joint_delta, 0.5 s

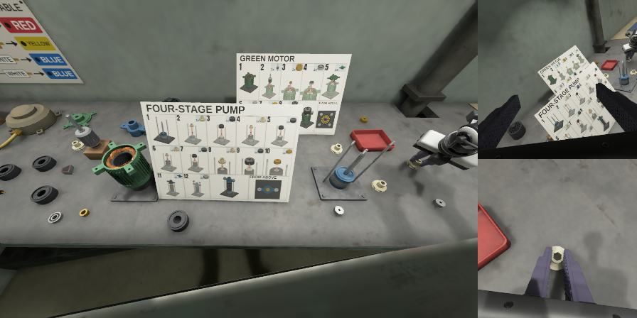R joints -11 69 11 82 -134 64 50, 413 -718 30, 30 -42 -86, -82 -57 0, 19. L joints 6 61 53 137 -62 76 -11, 341 235 454, 62 -73 -27, -78 -59 -19, 128. Torso joints 388. Base. Camera 144 -12 530, 60 -10 -79, -16 -99 0

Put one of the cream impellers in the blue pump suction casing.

R448523573549523541500481 L500499501500500501500500
